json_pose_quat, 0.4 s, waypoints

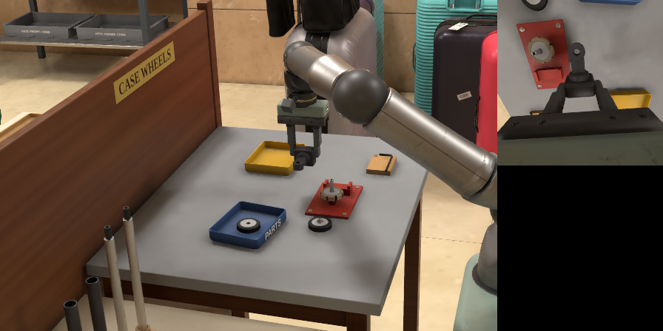R 526 -216 109, -1 0 -100, 100 -1 -1, 47. Base. Camera 29 1478 885, 32 -85 -42, -94 -33 -6
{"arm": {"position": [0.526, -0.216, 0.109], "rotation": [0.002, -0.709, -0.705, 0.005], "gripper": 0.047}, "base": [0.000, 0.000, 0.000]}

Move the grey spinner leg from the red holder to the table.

{"arm": {"position": [0.568, -0.216, 0.051], "rotation": [-0.002, -0.706, -0.708, 0.001], "gripper": 0.037}}
